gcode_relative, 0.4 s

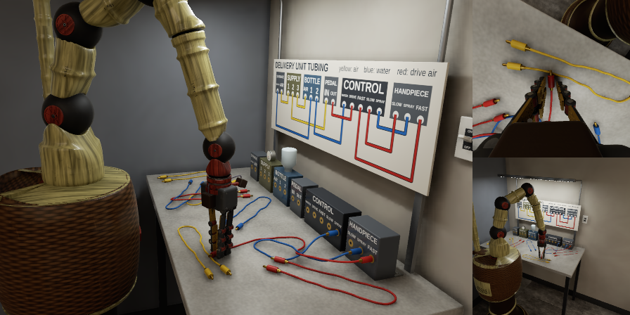R 392 -210 23, 0 0 -100, -44 90 0, 24. Base. Camera 128 -1084 516, 32 91 -26, 94 -33 2

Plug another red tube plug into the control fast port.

G91 G1 X-0.1 Y0.4 Z0.4 A0.0 B0.0 C0.0 S0.2
